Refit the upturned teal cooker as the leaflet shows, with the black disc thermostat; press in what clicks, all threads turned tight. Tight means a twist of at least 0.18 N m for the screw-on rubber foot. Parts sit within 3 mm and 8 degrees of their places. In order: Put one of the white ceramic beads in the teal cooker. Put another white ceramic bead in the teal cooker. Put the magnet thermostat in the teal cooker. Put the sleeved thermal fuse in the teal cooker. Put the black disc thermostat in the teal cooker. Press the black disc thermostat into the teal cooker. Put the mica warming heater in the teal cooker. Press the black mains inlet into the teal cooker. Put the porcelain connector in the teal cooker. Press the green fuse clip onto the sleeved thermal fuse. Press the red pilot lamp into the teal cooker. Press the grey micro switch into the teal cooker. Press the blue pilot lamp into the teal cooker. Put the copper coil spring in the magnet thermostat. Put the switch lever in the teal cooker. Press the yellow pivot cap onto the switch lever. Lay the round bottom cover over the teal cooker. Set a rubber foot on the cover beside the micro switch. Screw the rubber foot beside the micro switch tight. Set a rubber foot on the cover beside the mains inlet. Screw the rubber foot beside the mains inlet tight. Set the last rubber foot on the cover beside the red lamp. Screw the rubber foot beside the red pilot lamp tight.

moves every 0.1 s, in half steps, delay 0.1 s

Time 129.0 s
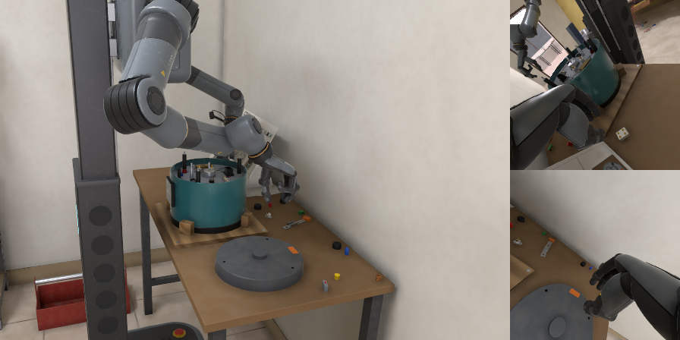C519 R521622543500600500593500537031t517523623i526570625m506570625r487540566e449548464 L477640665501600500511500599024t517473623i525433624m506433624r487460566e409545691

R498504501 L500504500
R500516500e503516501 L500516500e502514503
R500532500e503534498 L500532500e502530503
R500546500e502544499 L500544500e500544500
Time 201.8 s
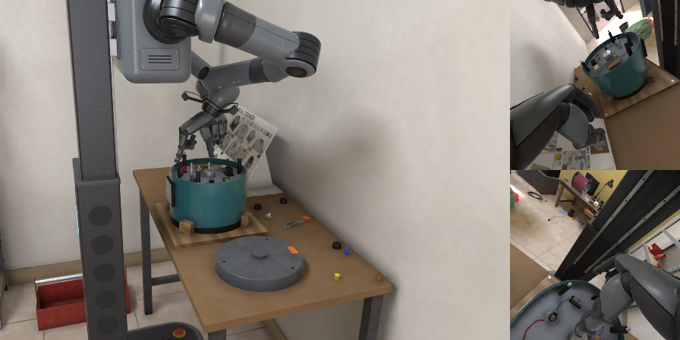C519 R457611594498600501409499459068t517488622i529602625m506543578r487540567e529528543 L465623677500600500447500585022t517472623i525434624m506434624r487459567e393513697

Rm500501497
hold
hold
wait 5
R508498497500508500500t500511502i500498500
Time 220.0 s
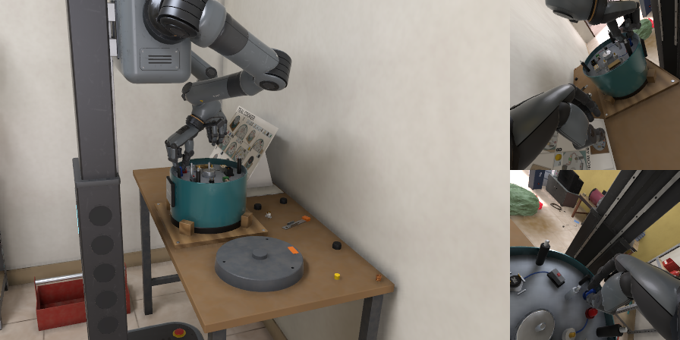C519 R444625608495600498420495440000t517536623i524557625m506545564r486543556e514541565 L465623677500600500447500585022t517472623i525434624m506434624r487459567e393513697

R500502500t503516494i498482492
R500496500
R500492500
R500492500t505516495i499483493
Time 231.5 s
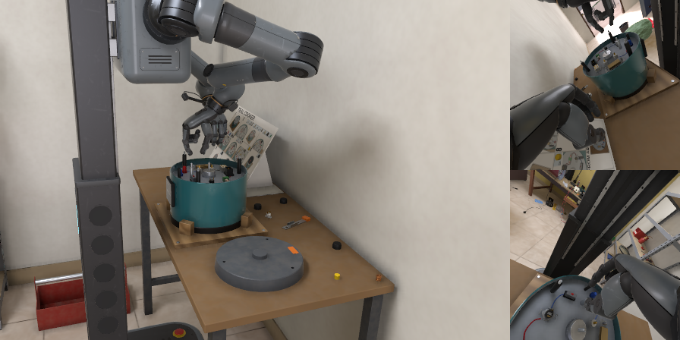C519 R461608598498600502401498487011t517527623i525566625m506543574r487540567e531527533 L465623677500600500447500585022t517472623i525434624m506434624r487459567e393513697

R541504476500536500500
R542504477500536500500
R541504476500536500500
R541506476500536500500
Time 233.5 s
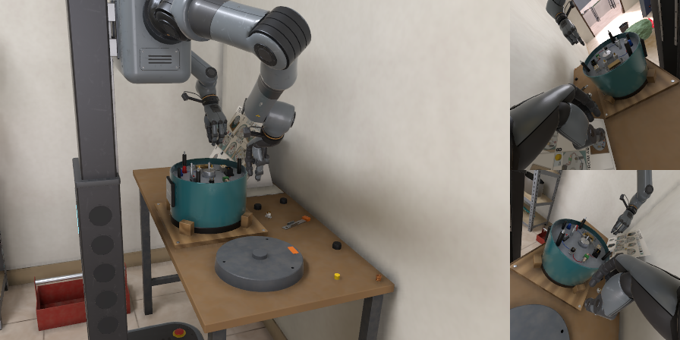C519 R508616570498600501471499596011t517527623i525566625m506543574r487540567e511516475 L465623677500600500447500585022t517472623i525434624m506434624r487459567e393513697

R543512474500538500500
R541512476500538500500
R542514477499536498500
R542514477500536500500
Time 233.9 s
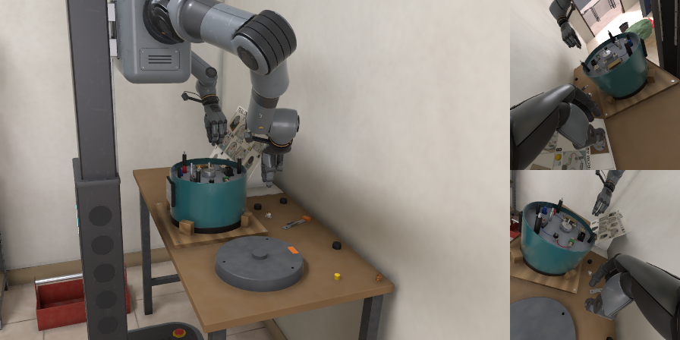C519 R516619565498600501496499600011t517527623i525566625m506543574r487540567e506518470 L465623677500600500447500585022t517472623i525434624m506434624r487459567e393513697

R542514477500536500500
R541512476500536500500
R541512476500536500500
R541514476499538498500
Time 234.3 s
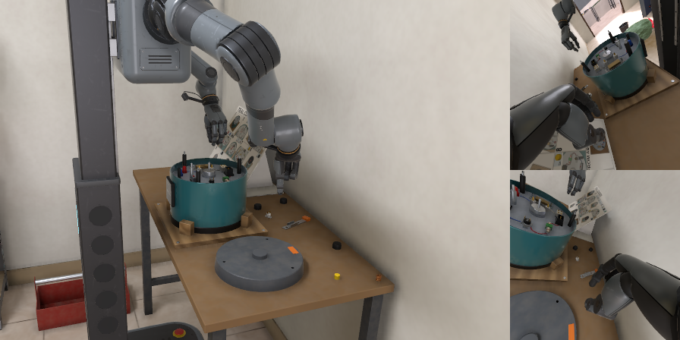C519 R527622559498600501527500596011t517527623i525566625m506543574r487540567e497524466 L465623677500600500447500585022t517472623i525434624m506434624r487459567e393513697

R542516477501538497500
R542516477502536499500
R541516478500536500500
R541516478499536498500
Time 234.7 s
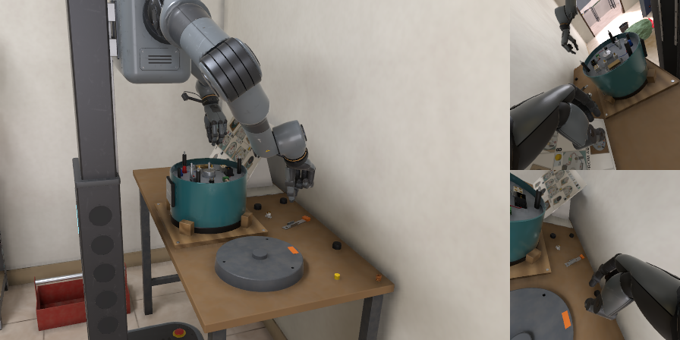C519 R536625553499600501553500585011t517527623i525566625m506543574r487540567e490532464 L465623677500600500447500585022t517472623i525434624m506434624r487459567e393513697

R542516477499536498500
R542516477500536500500
R542516477500536500500
R542518477500536500500
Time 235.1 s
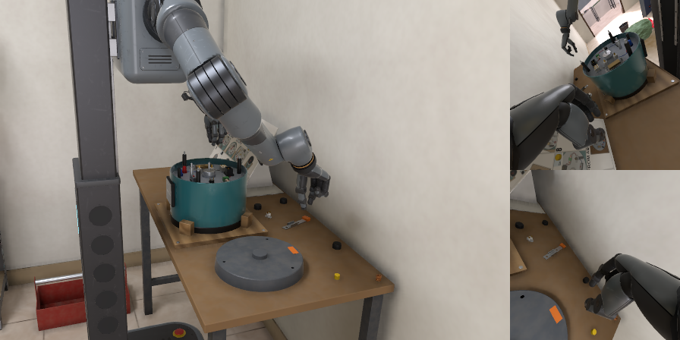C519 R545629548499600501575500566011t517527623i525566625m506543574r487540567e484541465 L465623677500600500447500585022t517472623i525434624m506434624r487459567e393513697

R541518478499536498500
R541518478499536498500
R542518477500536500500
R542520477500536500500e496534524
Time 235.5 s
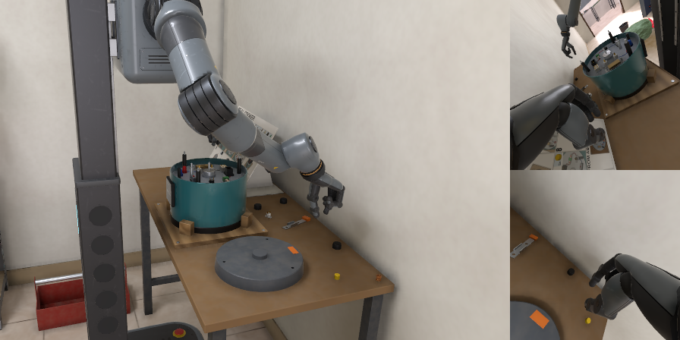C519 R554633543499600501589500546011t517527623i525566625m506543574r487540567e481548468 L465623677500600500447500585022t517472623i525434624m506434624r487459567e393513697

R544520479499536498500
R544520479499536498500
R542520477500536500500
R542522477500536500500
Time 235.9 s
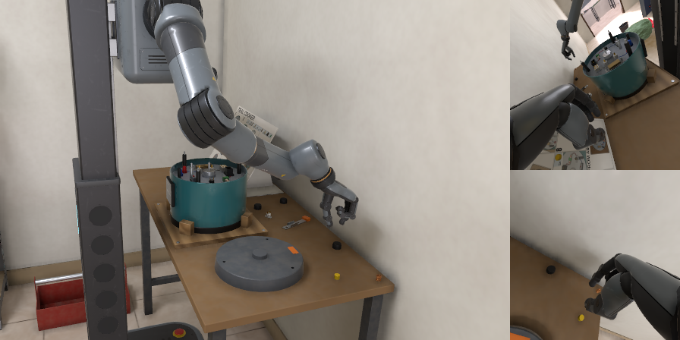C519 R563637537500600501598500519011t517527623i525566625m506543574r487540567e480556474 L465623677500600500447500585022t517472623i525434624m506434624r487459567e393513697

R542524477499536498500
R544524479497536499500
R542524477498536501500
R544526479500536500500
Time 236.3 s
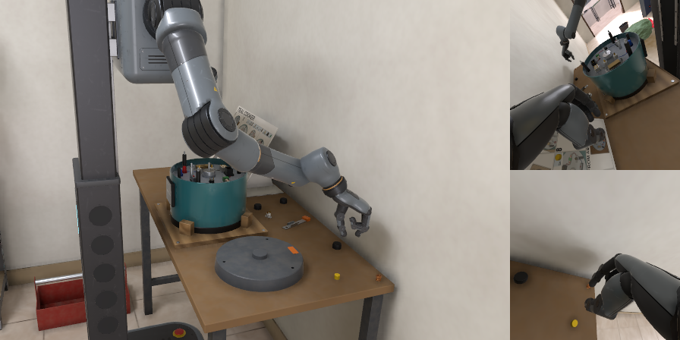C519 R573643532499600501600501491011t517527623i525566625m506543574r487540567e482563483 L465623677500600500447500585022t517472623i525434624m506434624r487459567e393513697

R542530477499536498500e526518547
R544530476499536498500
R542534477499534498500
R539536479499532498500
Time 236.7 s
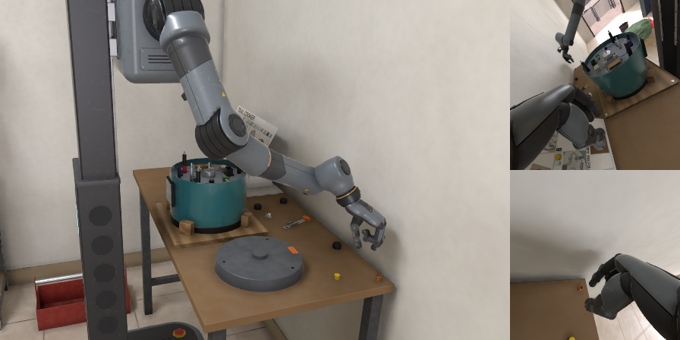C519 R582650527499600501593501464011t517527623i525566625m506543574r487540567e487567494 L465623677500600500447500585022t517472623i525434624m506434624r487459567e393513697

R532536484500526500500
R526534488500518500500
R512520492499510498500
hold
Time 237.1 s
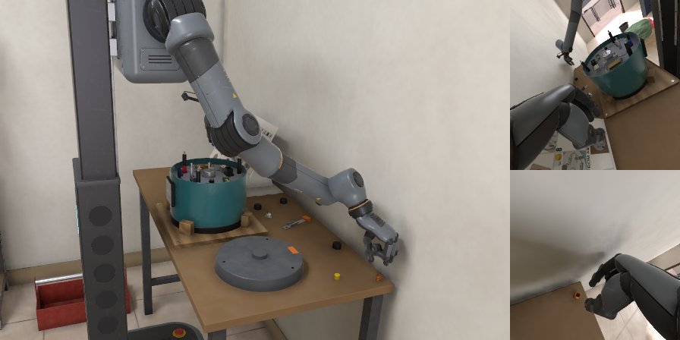C519 R589658523499600501584501446011t517527623i525566625m506543574r487540567e494569506 L465623677500600500447500585022t517472623i525434624m506434624r487459567e393513697

hold
hold
hold
Re511490488
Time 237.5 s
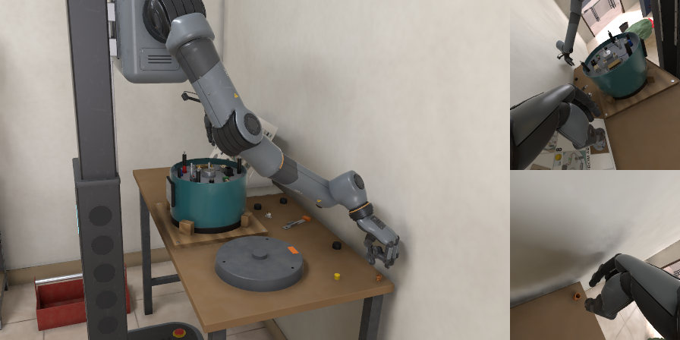C519 R589659522500600501583500445011t517527623i525566625m506543574r487540567e495569507 L465623677500600500447500585022t517472623i525434624m506434624r487459567e393513697

R502500499e522480479
Re524478478
Re523478480
R499500498e524476482
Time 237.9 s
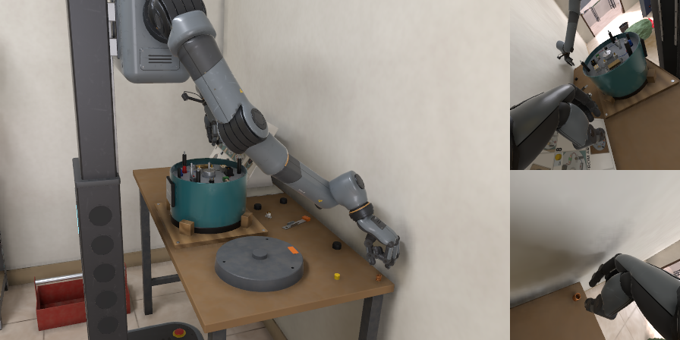C519 R589659523500600501583500445011t517527623i525566625m506543574r487540567e499564502 L465623677500600500447500585022t517472623i525434624m506434624r487459567e393513697

R501498497e523476485
Re515486490
hold
R497502499
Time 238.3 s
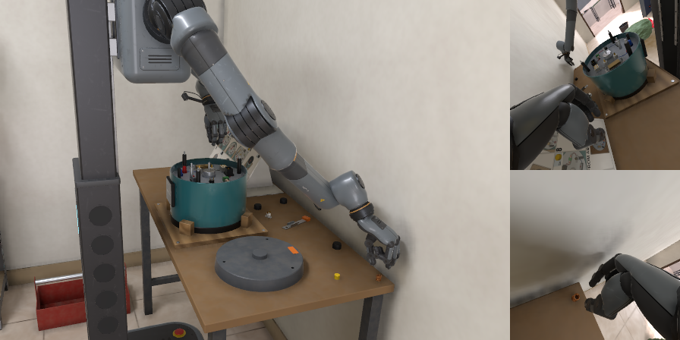C519 R590659522500600501583500445011t517527623i525566625m506543574r487540567e502561500 L465623677500600500447500585022t517472623i525434624m506434624r487459567e393513697

R499500498
hold
R501502502
R503512505
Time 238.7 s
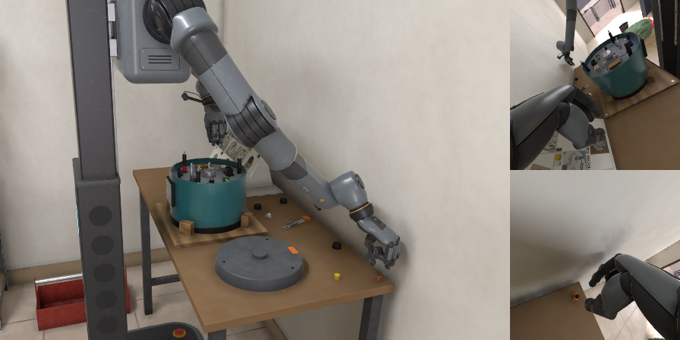C519 R589659522500600501583500445011t517527623i525566625m506543574r487540567e502561500 L465623677500600500447500585022t517472623i525434624m506434624r487459567e393513697

R505524511
R506532513
R508536512
R504532507
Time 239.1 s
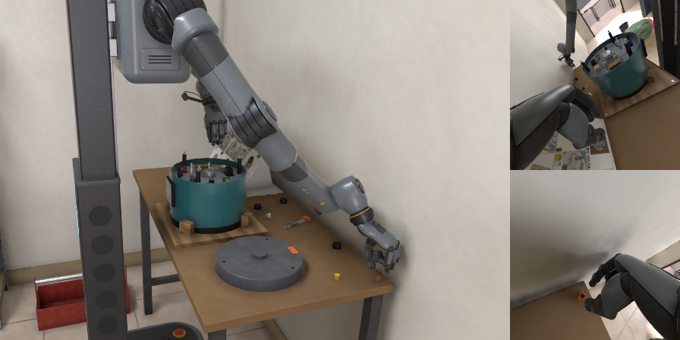C519 R590664524500600501583501445011t517527623i525566625m506543574r487540567e503563506 L465623677500600500447500585022t517472623i525434624m506434624r487459567e393513697

R502522503
R500514500
R500508500
hold
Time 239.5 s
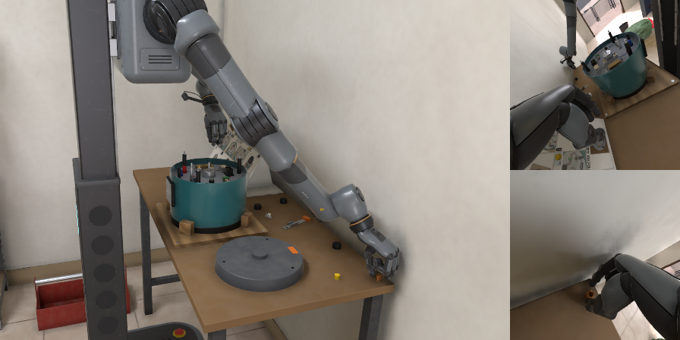C519 R591669525500600501583501445011t517527623i525566625m506543574r487540567e504565515 L465623677500600500447500585022t517472623i525434624m506434624r487459567e393513697

hold
Rt500502500i500497500
Rt500504500i500495500
Rt500504500
Rt500504500i500495500
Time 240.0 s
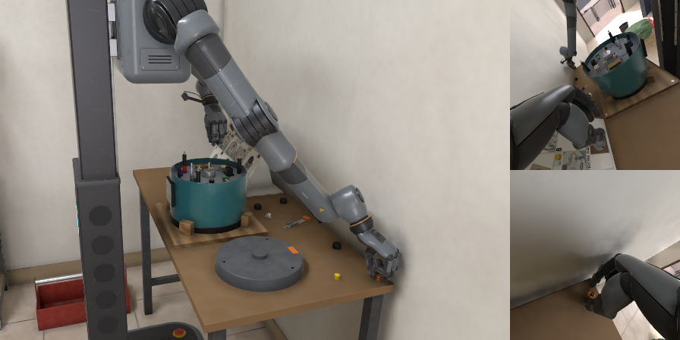C519 R591670525500600501583501445007t517530623i525562625m506543574r487540567e504565516 L465623677500600500447500585022t517472623i525434624m506434624r487459567e393513697

Rt500503500i500495500
Rt500503500i500495500
Rt500501500i500498499
Rt501505498i500495497m500500499r500500498
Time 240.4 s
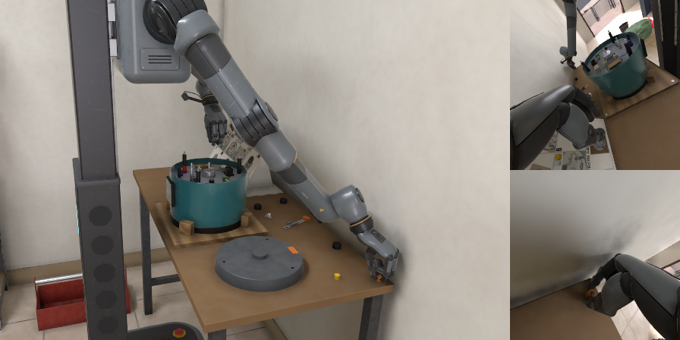C519 R591670525500600501583501445003t517532624i525559625m506543574r487540567e504565515 L465623677500600500447500585022t517472623i525434624m506434624r487459567e393513697

Rt501509497i499492496m500500497r500500497
Rr500500497
Ri499493498m500500497r500500497
Rt502507498m500500497r500500497
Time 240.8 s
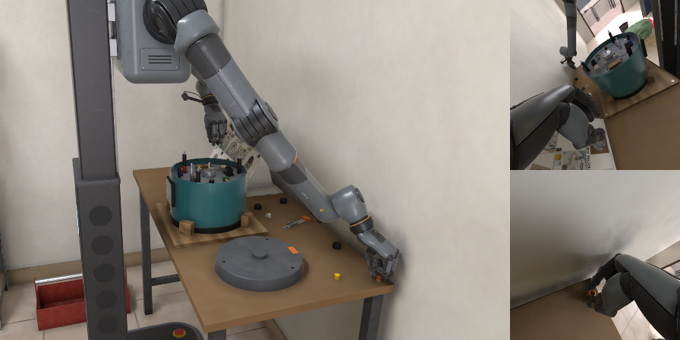C519 R591670525500600501583501445001t516533623i525558624m506544572r487540564e504565516 L465623677500600500447500585022t517472623i525434624m506434624r487459567e393513697

Rm500500497r500500497
R500496500i499492497m500500497r500500497
R498478501
R497456502m500500497r500501497
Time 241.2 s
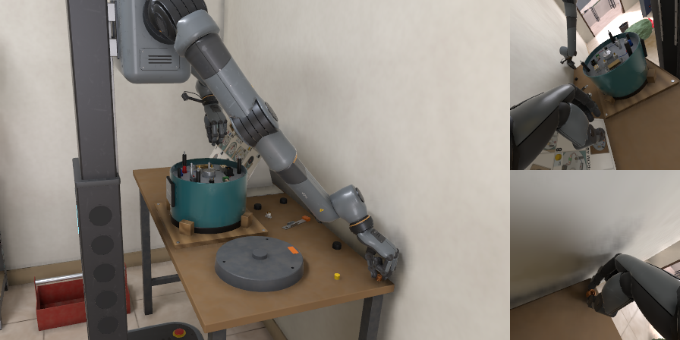C519 R591669525500600501583501445001t516533623i525558624m506544568r487540560e504565512 L465623677500600500447500585022t517472623i525434624m506434624r487459567e393513697

R490434514499492503500e496476424
R482420528499482503500e496470420
R474422548500474500500t503507499m500501498r500501499e493472431
R468432561500468500500
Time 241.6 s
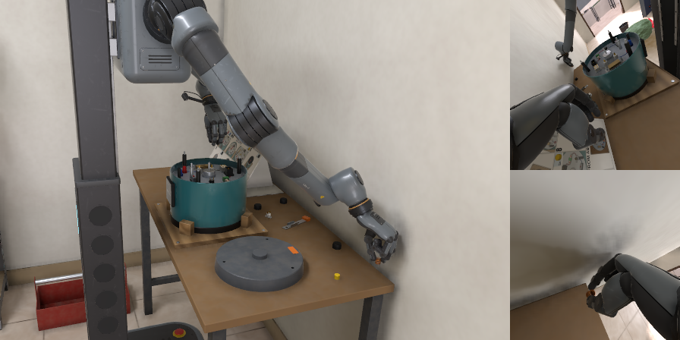C519 R589656528499600500587501450001t516533623i524558624m506544565r487541558e503560500 L465623677500600500447500585022t517472623i525434624m506434624r487459567e393513697

R467444567501464502500
R465450568501462502500
R463456564501462502500
R462458563500462500500e506478480
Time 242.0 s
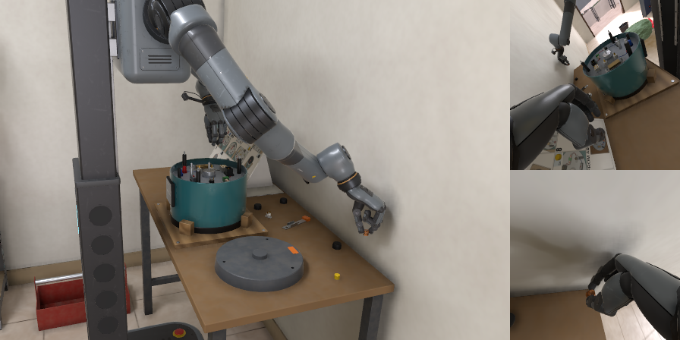C519 R581641544500600500598501478002t516533623i524558624m506545564r487542557e501555489 L465623677500600500447500585022t517472623i525434624m506434624r487459567e393513697

R461462561500462500500e509478485
R461464561501462502500e508480487
R460466559501464502500e508484490
R459468558500464500500e509484492
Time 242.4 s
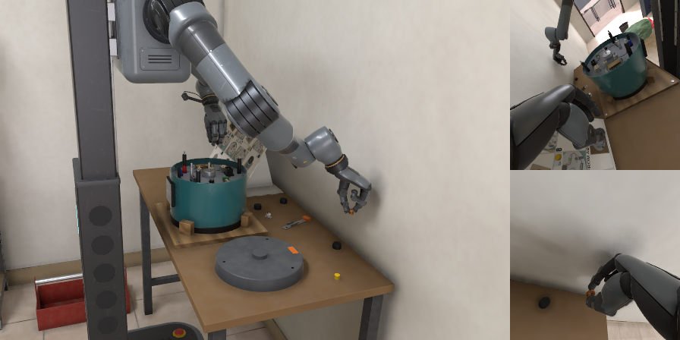C519 R574633557499600500600501504002t516533623i524558624m506545564r487542557e503551486 L465623677500600500447500585022t517472623i525434624m506434624r487459567e393513697

R455470555500462500500
R452470555501462502500
R450472551501464502500
R448474548500464500500
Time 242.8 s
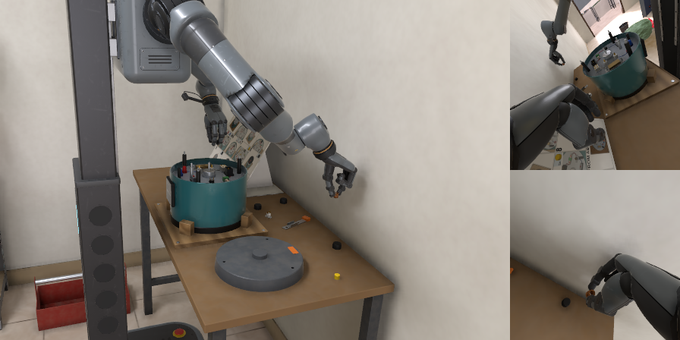C519 R564626570499600500595500532002t516533623i524558624m506545564r487542557e504548485 L465623677500600500447500585022t517472623i525434624m506434624r487459567e393513697

R445474548500464500500
R442476547501462502500
R442476543501462502500e516480499
R438478540500464500500e516482502
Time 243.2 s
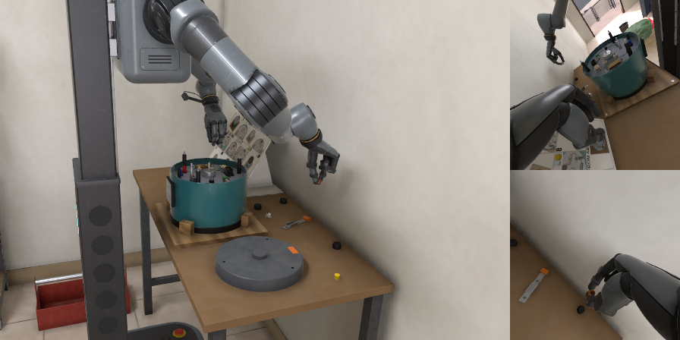C519 R550619582499600500580500560002t516533623i524558624m506545564r487542557e507544484 L465623677500600500447500585022t517472623i525434624m506434624r487459567e393513697

R435480540500464500500
R431480537501462502500t502508497i499493498r500501499
R429480534501462502500
R428482532500464500500
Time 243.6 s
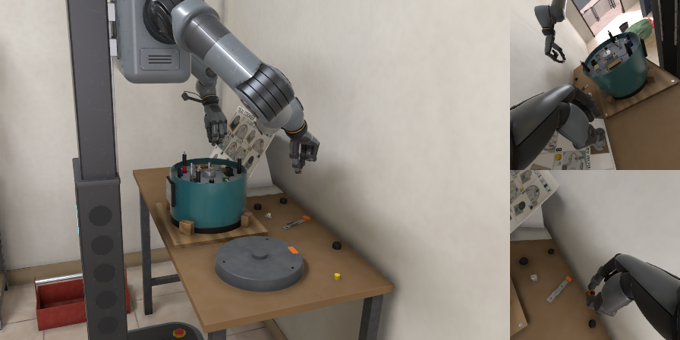C519 R536615590499600501560500580002t517533623i525558625m506545564r486542556e510542485 L465623677500600500447500585022t517472623i525434624m506434624r487459567e393513697

R422484531500464500500
R423484528501464502500
R422484527501464502500
R419486526500462500500e520492520
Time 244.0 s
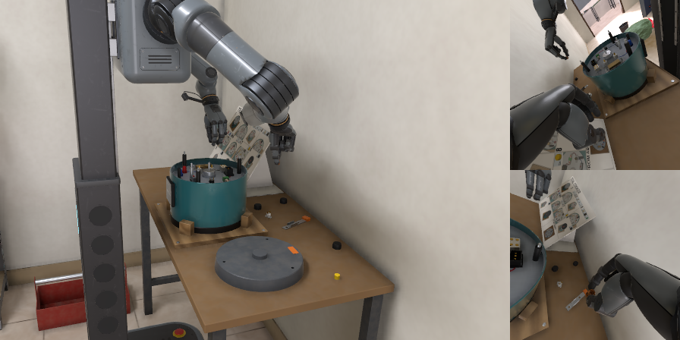C519 R521611597500600501538499592002t517533623i525559625m506545564r486543556e511541487 L465623677500600500447500585022t517472623i525434624m506434624r487459567e393513697

R415488524498462501500
R414490522498464501500
R413492521501464502500
R410492520501462502500
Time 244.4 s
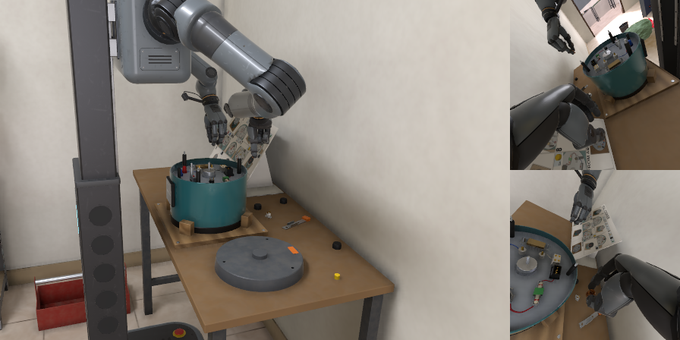C519 R503609602500600500511500599002t517533623i525559625m506545564r486543556e515541492 L465623677500600500447500585022t517472623i525434624m506434624r487459567e393513697

R409498518500462500500
R409504518500464500500
R415514517500466500500
R423522514500468500500e507518548
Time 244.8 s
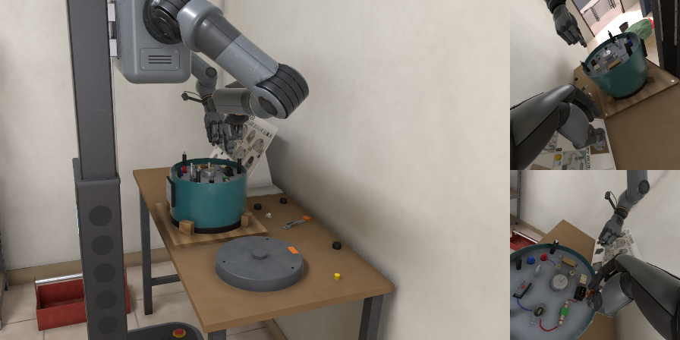C519 R480608607499600501479499598002t517533623i525559625m506545564r486543556e518546502 L465623677500600500447500585022t517472623i525434624m506434624r487459567e393513697

R443526511501476502500
R462528508501484502500
R482518502
R494506499
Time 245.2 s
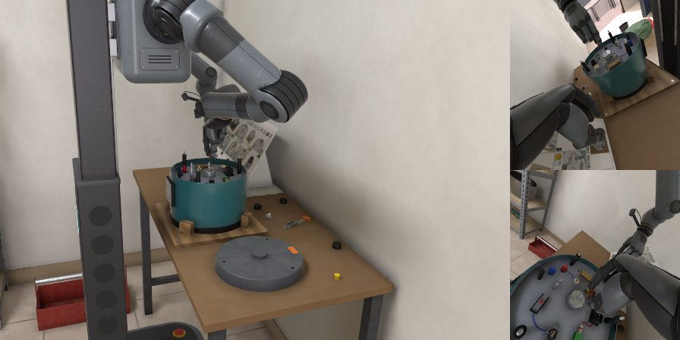C519 R469613610499600501464498593002t517533623i525559625m506545564r486543556e518548508 L465623677500600500447500585022t517472623i525434624m506434624r487459567e393513697

hold
hold
R502504499504500502500
R503508498508500505500
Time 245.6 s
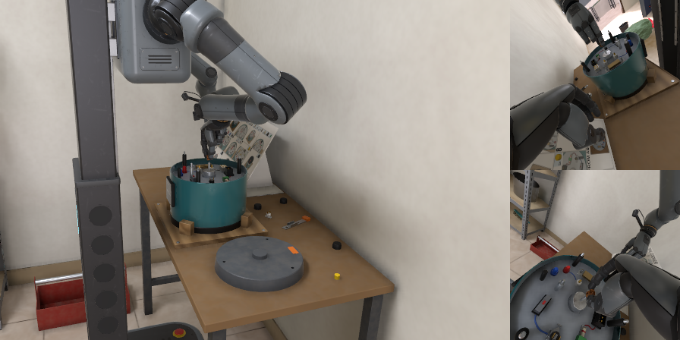C519 R468614610499600502463498593002t517533623i525559625m506545564r486543556e517549507 L465623677500600500447500585022t517472623i525434624m506434624r487459567e393513697

R502508499506500506500
R502506499
R502506499
R500506500
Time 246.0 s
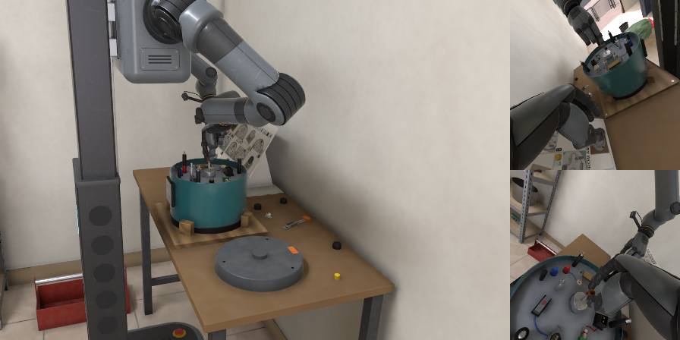C519 R469616609496600505464494593002t517533623i525559625m506545564r486543556e516549506 L465623677500600500447500585022t517472623i525434624m506434624r487459567e393513697

R500506500
R500506500
hold
hold
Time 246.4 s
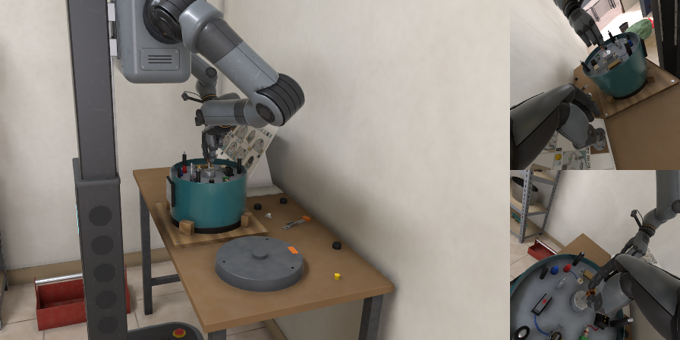C519 R469617610496600505464494593002t517533623i525559625m506545564r486543556e516550506 L465623677500600500447500585022t517472623i525434624m506434624r487459567e393513697

hold
R499506498
R499514498
R500516500
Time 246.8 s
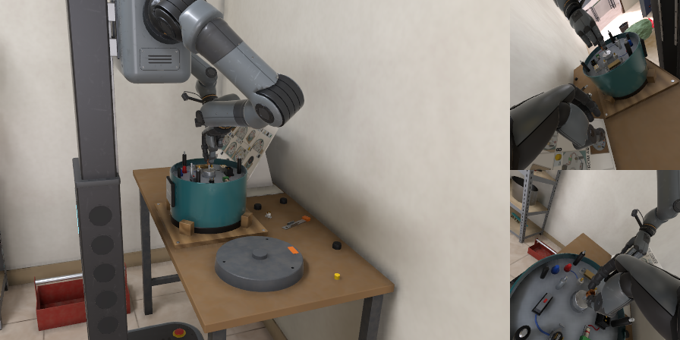C519 R469619609496600505464494593002t517533623i525559625m506545564r486543556e516550506 L465623677500600500447500585022t517472623i525434624m506434624r487459567e393513697

R500516500
R500516500
R500514500
R500510500
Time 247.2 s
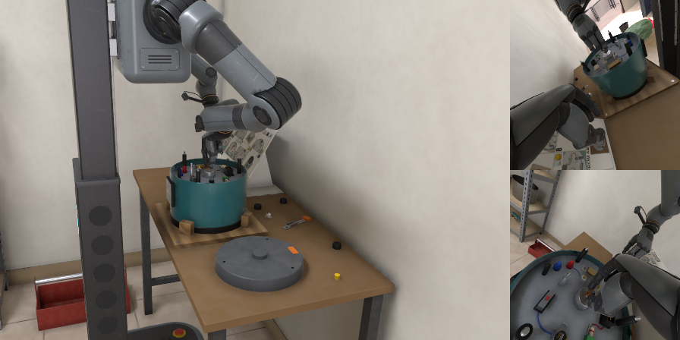C519 R469622609496600505464494593002t517533623i525559625m506545564r486543556e515552506 L465623677500600500447500585022t517472623i525434624m506434624r487459567e393513697

R500506500t501505499i499494498
Rt501502500i500498500
Rt500499500i500501500
Rt500499500i500501500
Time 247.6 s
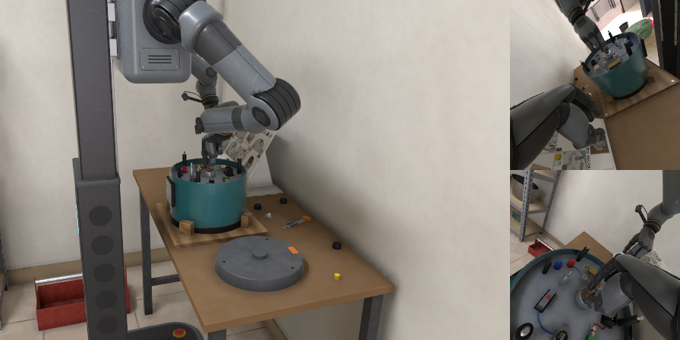C519 R469623609496600505464494593003t516532623i525559625m506545564r486543556e514552506 L465623677500600500447500585022t517472623i525434624m506434624r487459567e393513697

Rt500499500i500501500
Ri500501500
R499498498
R499486498
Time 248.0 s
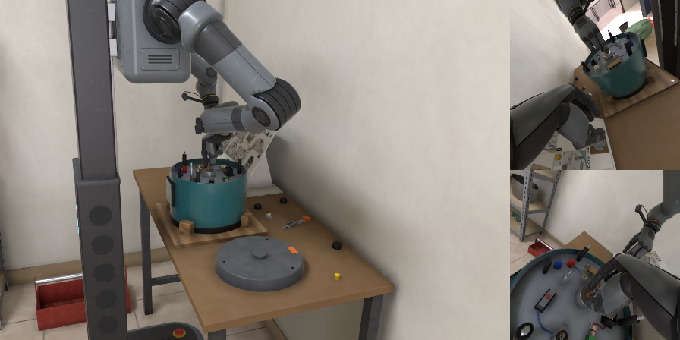C519 R469623609496600505464494593005t516531623i525561625m506545564r486543556e514552506 L465623677500600500447500585022t517472623i525434624m506434624r487459567e393513697

R500472500
R500460500498500497500i500502500m500500502r500499502
R498452501495500496500m500499505r500499505
R499458503493500497500t500499501m500500506r500499506
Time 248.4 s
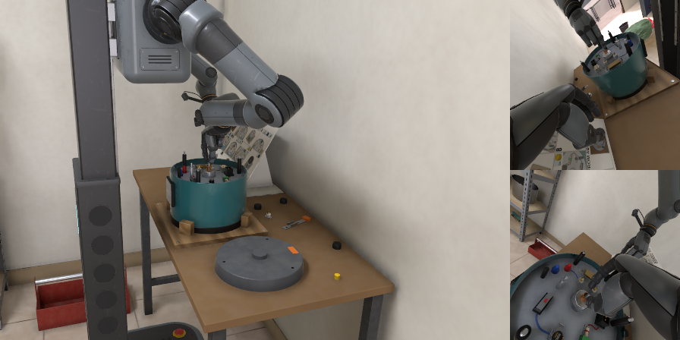C519 R469616609497600504464495593005t516531623i525562625m506545565r487542557e516550506 L465623677500600500447500585022t517472623i525434624m506434624r487459567e393513697

R501468502m500500506r500499505
R500482500497500499500m500500506r500499505
Rt501499500r500499504
hold
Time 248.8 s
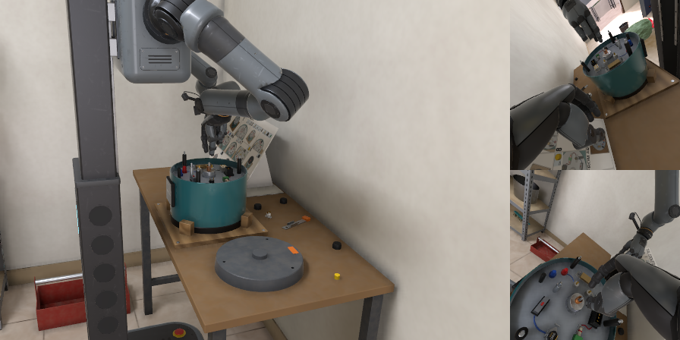C519 R469610609498600501463498593006t516530624i525563625m506544573r487541564e519547508 L465623677500600500447500585022t517472623i525434624m506434624r487459567e393513697

Rm500500501
Rr500500501
Rt500496501i501506501
Rt499483502i502520502
Rt499469501i503533501
Rt500464497i503534497
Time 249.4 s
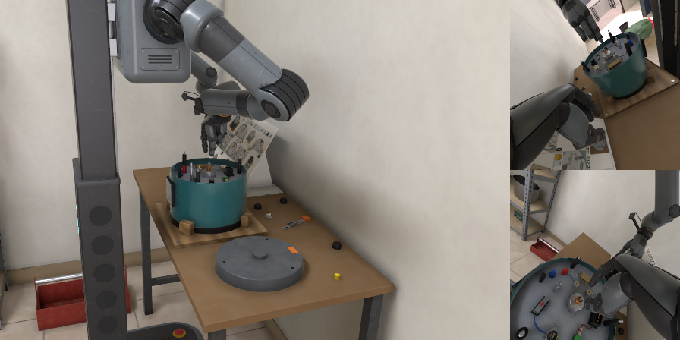C519 R469610609498600501464498593025t516519626i526577627m506544575r487540567e519547508 L465623677500600500447500585022t517472623i525434624m506434624r487459567e393513697

Rt501474496
hold
hold
hold
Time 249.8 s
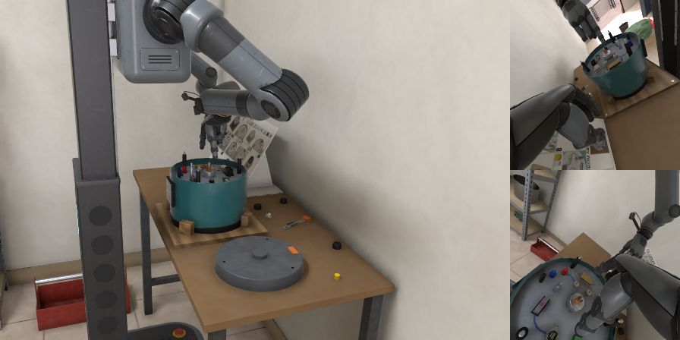C519 R469610609498600501464498593067t517489622i528600625m506544575r487540567e519547508 L465623677500600500447500585022t517472623i525434624m506434624r487459567e393513697

R513496501t500502501i500499500
R527492501500498500500t500507502i500494500
R543490501t500511501i499491499
R557490499500498500500t499513501i499493499
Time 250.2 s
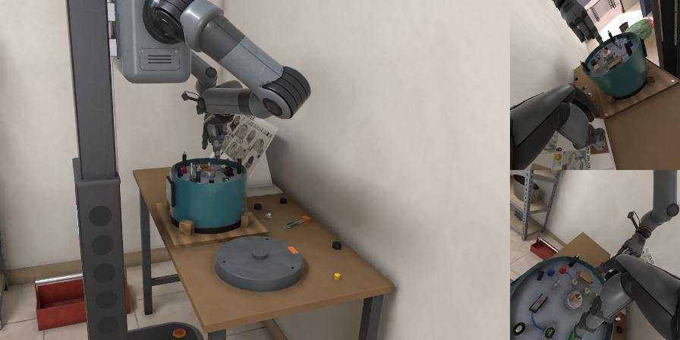C519 R473609609498600501463498593061t517492623i528595626m506544575r487540567e521543507 L465623677500600500447500585022t517472623i525434624m506434624r487459567e393513697

R568492499500496500500t500509499i500492493e529444500
R577494500500496500500t500508494i499489486e530438502
R579498501500496500500t500511487i499489485e527440504
R577506500499496498500t500511485i499490490
